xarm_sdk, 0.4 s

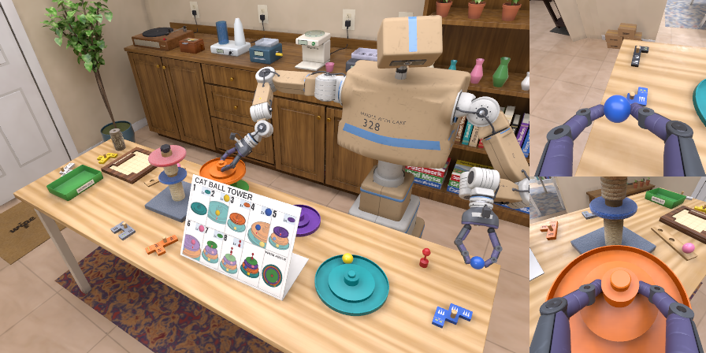R 353 -602 885, 60 -56 -57, -68 -73 1, 39, tips 0 -25 145, 0 30 146. L 455 378 914, 75 18 -64, 24 -97 0, 29, tips 0 22 145, 0 -23 146. Base. Camera 1337 320 1754, -66 -48 -58, -54 84 -8
right.set_servo_cartesian([352.7, -601.7, 884.8, 179.3, -55.0, -42.2])
right.set_gripper_position(260)
right.move_thumb(0.0, -25.2, 145.4)
right.move_index(0.0, 30.0, 146.2)
left.set_servo_cartesian([454.5, 377.9, 914.5, -180.0, -50.2, 13.8])
left.set_gripper_position(194)
left.move_thumb(0.0, 22.4, 145.3)
left.move_index(0.0, -23.0, 145.6)
base.move(0.0, 0.0, 0.0)

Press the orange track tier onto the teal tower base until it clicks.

right.set_servo_cartesian([404.9, -511.3, 880.7, 179.4, -54.8, -30.7])
right.set_gripper_position(160)
right.move_thumb(0.0, 3.4, 133.5)
right.move_index(0.0, -14.4, 125.2)
left.set_servo_cartesian([454.3, 377.7, 914.1, -180.0, -50.2, 13.8])
left.set_gripper_position(96)
left.move_thumb(0.0, -5.9, 131.8)
left.move_index(0.0, 18.4, 124.4)
base.move(0.0, 0.2, 0.0)
